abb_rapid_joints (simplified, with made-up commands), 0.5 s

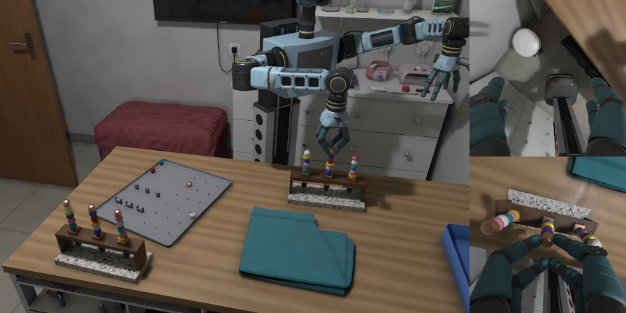R joints 108 53 -99 88 -80 95 -25, 518 -294 1044, 0 0 -100, -51 -86 0, 11, tips 18 -14 130, 19 14 130, -19 7 128, -19 -5 128. L joints 113 27 -95 63 -74 104 -54, 562 185 1140, 0 0 -100, 0 -100 0, 112, tips 19 66 131, 19 -66 131, -19 -66 131, -19 66 131. Torso joints 691. Base. Camera 1245 -1132 1657, -72 47 -52, 55 84 0
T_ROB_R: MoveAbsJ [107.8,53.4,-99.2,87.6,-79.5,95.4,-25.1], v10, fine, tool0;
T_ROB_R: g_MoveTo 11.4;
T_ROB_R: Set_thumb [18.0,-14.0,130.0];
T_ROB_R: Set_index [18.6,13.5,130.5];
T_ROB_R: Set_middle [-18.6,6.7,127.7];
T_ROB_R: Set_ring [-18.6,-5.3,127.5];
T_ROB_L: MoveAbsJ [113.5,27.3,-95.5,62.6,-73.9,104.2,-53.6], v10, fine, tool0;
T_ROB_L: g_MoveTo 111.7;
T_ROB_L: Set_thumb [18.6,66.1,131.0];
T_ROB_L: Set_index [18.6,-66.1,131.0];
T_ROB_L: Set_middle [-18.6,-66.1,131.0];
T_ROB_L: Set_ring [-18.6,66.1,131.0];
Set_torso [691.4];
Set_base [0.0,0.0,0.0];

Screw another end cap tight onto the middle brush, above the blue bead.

T_ROB_R: MoveAbsJ [108.1,48.6,-101.1,81.4,-78.6,94.2,49.5], v50, fine, tool0;
T_ROB_R: g_MoveTo 0.0;
T_ROB_R: Set_thumb [18.2,-4.5,126.4];
T_ROB_R: Set_index [18.6,-1.4,123.9];
T_ROB_R: Set_middle [-18.6,-0.2,124.6];
T_ROB_R: Set_ring [-18.6,1.5,124.5];
T_ROB_L: MoveAbsJ [113.5,27.4,-95.5,62.7,-73.9,104.2,-53.5], v10, fine, tool0;
Set_base [0.0,-0.1,0.0];
